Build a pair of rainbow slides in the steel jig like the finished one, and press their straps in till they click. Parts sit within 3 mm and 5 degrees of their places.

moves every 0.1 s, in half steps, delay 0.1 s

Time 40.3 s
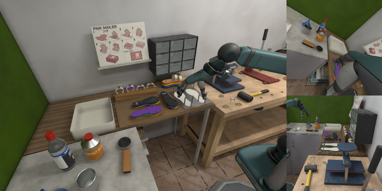C532 R551593390500600499405500530096t515488623i521606624m504606625e661568361

hold
Rm500498500
Ri498500500m500481499
Ri496500500m500456485
Ri495500500m501445462
Rm502460457
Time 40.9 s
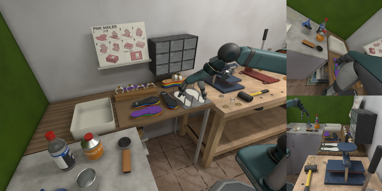C532 R551593390500600499405500530080t515488623i517606624m504560609e661568361

Ri498500500m502483470
hold
Rm500499494
Rm500500495
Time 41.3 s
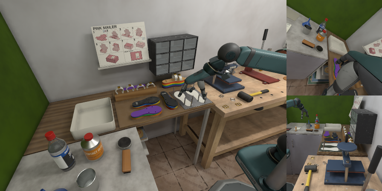C532 R551593390500600499405500530072t515488623i516605624m506543578e661568361

hold
hold
Re503492500
Re504486498
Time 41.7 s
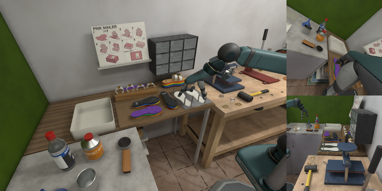C532 R551593390500600499405500530072t515488623i516605624m506544575e661567361

Re506482497
R500502500e507480498
Re507476498
Re507474498
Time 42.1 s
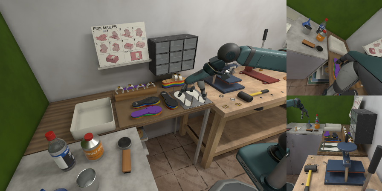C532 R551593390500600499405500530072t515488623i516605624m506544574e662563360

Re507470498
Re507468498
Re507464498
Re507462498
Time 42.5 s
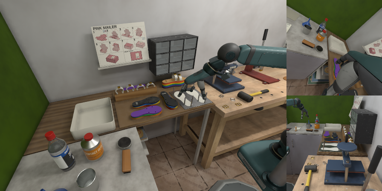C532 R551593390500600499405500530072t515488623i516605624m506544574e664556360

Re507460498
Re506458497
Re504456498
Re504456498
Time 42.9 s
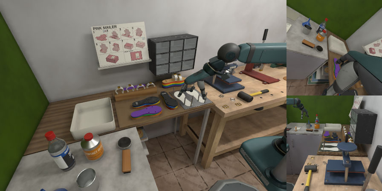C532 R551593390500600499405500530072t515488623i516606624m506544574e664547360

Re503458500
Re500458500
Re500458500
Re500458500
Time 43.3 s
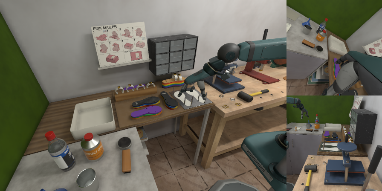C532 R551593390500600499405500530072t515488623i516606624m506544574e665538360

Re499458501
Re497458500
Re496458502
Re496458502
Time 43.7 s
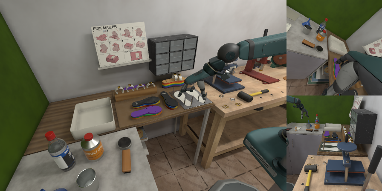C532 R551593390500600499405500530072t515488623i516606624m506544574e664529360

Re493458502
Re493458502
Re492458503
Re492458503
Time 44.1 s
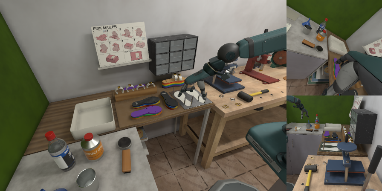C532 R551593390500600499405500530072t515488623i516606624m506544574e662520360

Re489458503
Re489462503
Re492468503
Re493476502
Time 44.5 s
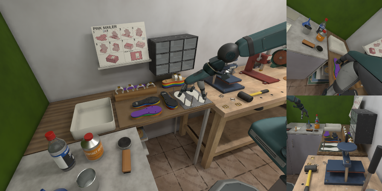C532 R551593390500600499405500530072t515488623i516606624m506544574e660512361

Re494480503
Re496482502
Re496484502
hold
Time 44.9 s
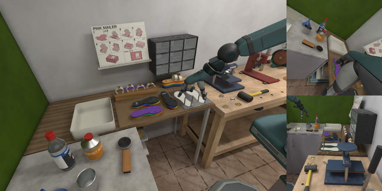C532 R551593390500600499405500530072t515488623i516606624m506544574e658508362

R501498501
Re500494500
R500496500
hold
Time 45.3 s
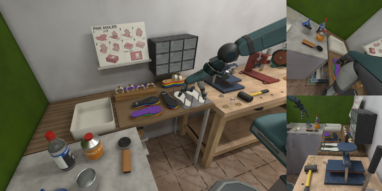C532 R551593390500600499405500530072t515488623i516606624m506544574e658507362

hold
hold
R530504509497506494500t500501500i500499500
R563510521495512487500t500508502i500492502m500500499
R593516533493518482500t500502501i500498501m500500499
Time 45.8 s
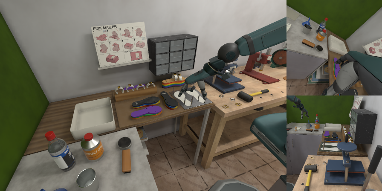C532 R555594392503600498406503533070t515489623i516604624m506544574e661507361

R611520540490522479500t500499500i500501500m500499500
R620522543488526478500m500500501
R623522543488528478500
R625522543487530479500
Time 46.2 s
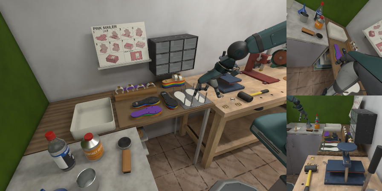C532 R579598399516598489414519547069t515489624i516604624m506543574e671506358

R627522544487532479500
R627522544487536482500
R630522544486538483500
R632520541487542485500
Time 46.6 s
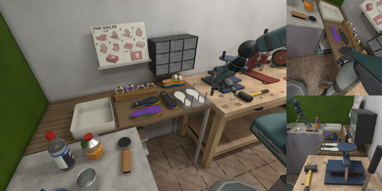C532 R605603406523594474432535564069t515489624i516604624m506544575e678506353

R634520540487546488500
R637522537487550490500
R639522534489554492500
R641520530489558495500
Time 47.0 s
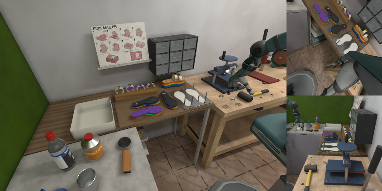C532 R631607412518589457461546579069t515489624i516604624m506544575e679507346

R643520524490562496500
R645520520491566497500
R645520514494568500500
R644520508497568500500
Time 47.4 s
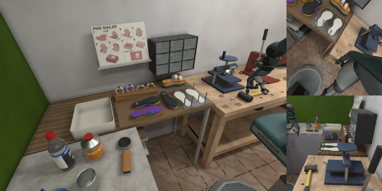C532 R659611416497585447501553585069t515489624i516604624m506544575e674507343

R646520501500570500500
R647520494503570500500
R645522487507568498500
R642522481510566496500
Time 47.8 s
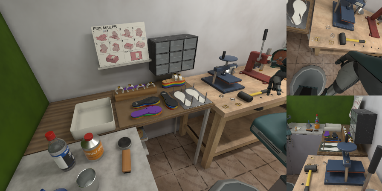C532 R686616416471585455543553573069t515489624i516604624m506544575e669506347

R641522477511564494500
R641522472513560493500
R639522465513556490500
R636522459514554488500
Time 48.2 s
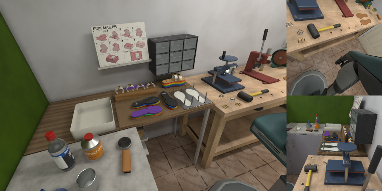C532 R714621413459588479573546550069t515489624i516604624m506544575e671506355

R635524455515552484500
R632526452515548481500
R629526449514544480500
R628526448515542478500
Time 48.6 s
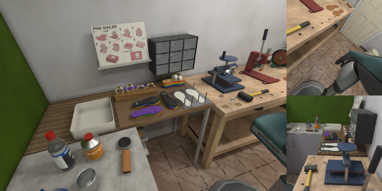C532 R740626406464593503591534523069t515489624i516604624m506544575e681506362

R625526445514540477500
R623528444514536474500
R622528442514534474500
R619530442512532473500
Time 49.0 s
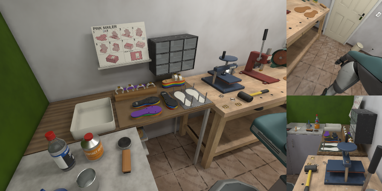C532 R766632397482596520598518499069t515489624i516604624m506544575e696509365

R615528444512530473500
R594524451509524476500
R569518463508516480500
R538510478504510487500
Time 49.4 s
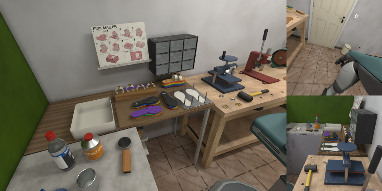C532 R788637388503595530598503481069t515489624i516604624m506544575e710515364

hold
hold
hold
hold
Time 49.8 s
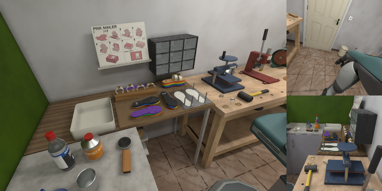C532 R791638386507595531598500478069t515489624i516604624m506544575e712515364

B500500505
B500500513
B500500523
B500500532
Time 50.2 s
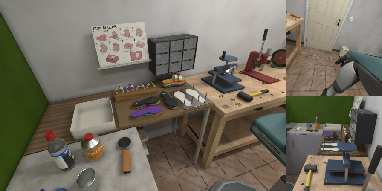C532 R790638390506595531598500482069t515489624i516604624m506544575e711515365

B500500541
R499500501 B500500549
B500500556
B500500563
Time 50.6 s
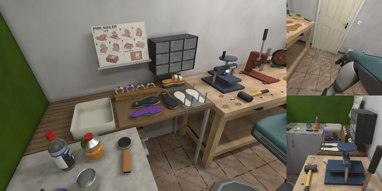C532 R782638406502595532600500496069t515489624i516604624m506544575e707515370

R498498501500500500500 B500500569
B500500574
B500500578
B500500580
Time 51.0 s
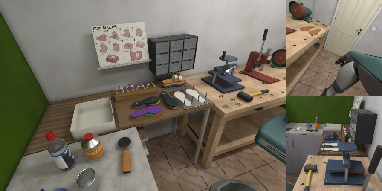C532 R765638428495595531598500517069t515489624i516604624m506544575e700515377

B500500582
R501500502 B500500583
B500500583
B500500581
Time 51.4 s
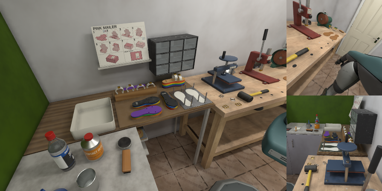C532 R742638448487595529591500541069t515489624i516604624m506544575e691515382

B500500579
B500500575
B500500570
B500500564
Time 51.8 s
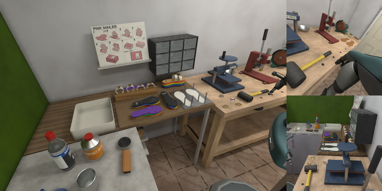C532 R717638460481595526580500560069t515489624i516604624m506544575e681515385

R500500500 B500500557
B500500550
B500500542
R500500500 B500500534
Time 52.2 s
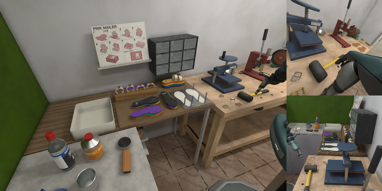C532 R698638465477595522570500572069t515489624i516604624m506544575e675515386

B500500525
B500500516
R502500499 B501500507
B505500507
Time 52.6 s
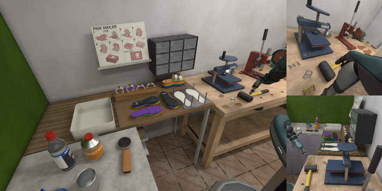C532 R692638466476595521566500575069t515489624i516604624m506544575e672515386

R500500500 B514500515
B524501529
R493500502 B534501541
B543502551
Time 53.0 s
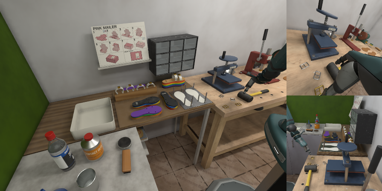C532 R673638471475595519560500580069t515489624i516604624m506544575e661515389

B550503559
B556503567
B561504571
R498500499 B564504576
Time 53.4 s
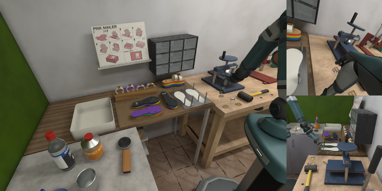C532 R627638477471595514543500590069t515489624i516604624m506544575e630515394

B566505579
B566505578
B564505576
B561504571
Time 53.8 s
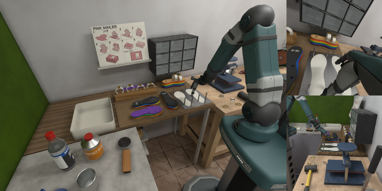C532 R570638471469595507521500598069t515489624i516604624m506544575e592515391

B556504565
B549503558
B542503549
B533502538
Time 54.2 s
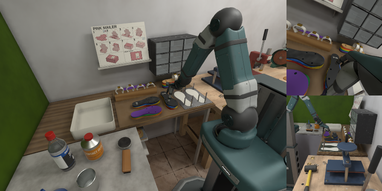C532 R528638458468595501503500600069t515489624i516604624m506544575e565515383

B524501527
R503500501 B514501515
R504500502
hold
